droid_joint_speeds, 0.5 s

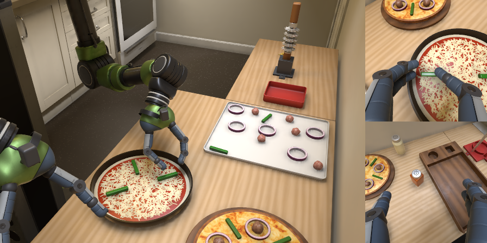R joints 43 9 137 50 -110 87, 472 -453 1026, 58 -35 -74, -42 -90 10, 126, tips 0 -75 146, 12 74 147, -12 74 147. L joints -22 6 108 48 -96 58, 510 -79 863, 49 -44 -75, -76 -64 -12, 31, tips 0 24 146, 12 -22 147, -12 -26 147. Torso joints 561. Base. Camera 741 -688 1439, -26 78 -57, 95 32 0

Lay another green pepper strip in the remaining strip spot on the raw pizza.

[0.00, 0.00, 0.00, 0.00, 0.00, 0.00, 0.00, 0.000, 0.000, 0.000, 0.000, 0.000, 0.000, 0.000, 0.000, 0.000, 0.07, -0.10, 0.17, -0.34, 0.33, 0.41, 0.85, 0.000, -0.003, 0.000, 0.000, 0.011, 0.000, 0.000, 0.002, 0.000, 0.000, 0.000, 0.000, 0.000]
